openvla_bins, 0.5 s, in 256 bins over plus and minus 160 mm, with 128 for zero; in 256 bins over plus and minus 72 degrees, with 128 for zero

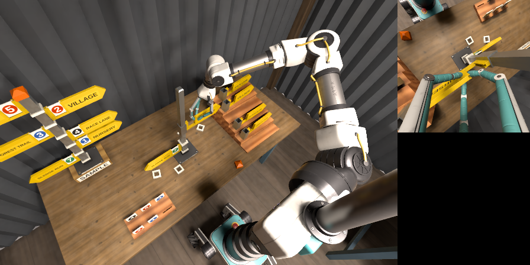R -10 -76 1034, -27 65 71, -89 -44 6, 13, tips 0 -10 198, 15 9 198, -10 6 198. Base. Camera 1104, 3 -53 -84

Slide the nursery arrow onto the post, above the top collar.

127 155 170 128 128 128 1 128 128 128 128 128 128 128 128 128 128 128 128
